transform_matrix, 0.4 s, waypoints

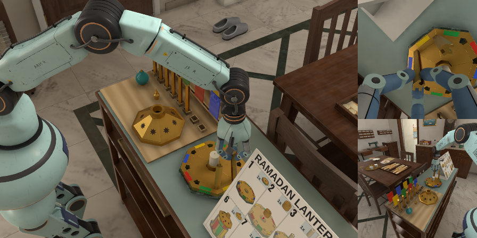R 501 -395 148, 4 -11 -99, -30 95 -11, 10, tips 0 -12 146, 12 7 146, -11 7 146. Base. Camera 29 -915 1052, 33 59 -74, 87 -50 -1
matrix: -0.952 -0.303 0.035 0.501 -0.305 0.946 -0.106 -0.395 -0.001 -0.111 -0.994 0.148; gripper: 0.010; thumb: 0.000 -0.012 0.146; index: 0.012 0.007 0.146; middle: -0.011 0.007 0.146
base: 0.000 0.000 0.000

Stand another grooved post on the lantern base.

matrix: -0.952 -0.305 0.019 0.505 -0.306 0.952 -0.036 -0.404 -0.007 -0.040 -0.999 0.144; gripper: 0.000; thumb: 0.000 -0.004 0.142; index: -0.001 0.001 0.139; middle: 0.002 0.002 0.139
